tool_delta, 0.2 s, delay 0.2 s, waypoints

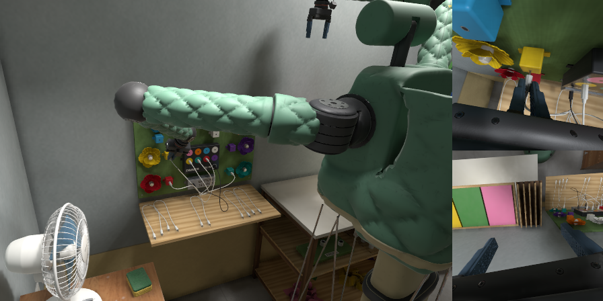R 445 23 1576, 0 100 0, -83 0 -56, 110. L -242 623 1375, -42 80 43, 88 25 40, 10. Base. Camera 906, 2 38 92, 100 -5 0

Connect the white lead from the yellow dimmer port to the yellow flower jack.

R500500500500500500500 L510498505502499500490 B500500500
